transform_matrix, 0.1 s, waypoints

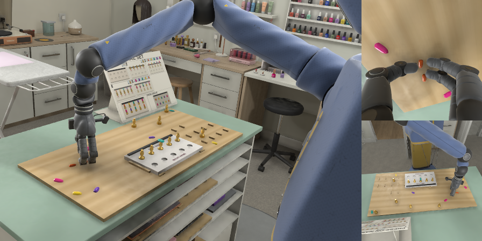R 848 26 826, 0 0 -100, -82 57 0, 17, tips 0 -20 158, 15 19 160, -15 20 160. Base. Camera 88 861 1443, 40 -83 -37, -88 -47 9
matrix: -0.570 -0.822 0.000 0.848 -0.822 0.570 -0.003 0.026 0.003 -0.001 -1.000 0.826; gripper: 0.017; thumb: 0.000 -0.020 0.158; index: 0.015 0.019 0.160; middle: -0.015 0.020 0.160
base: 0.000 0.000 0.000

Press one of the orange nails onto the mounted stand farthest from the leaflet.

matrix: -0.576 -0.817 0.004 0.849 -0.817 0.576 0.003 0.026 -0.005 -0.002 -1.000 0.816; middle: -0.015 0.019 0.160
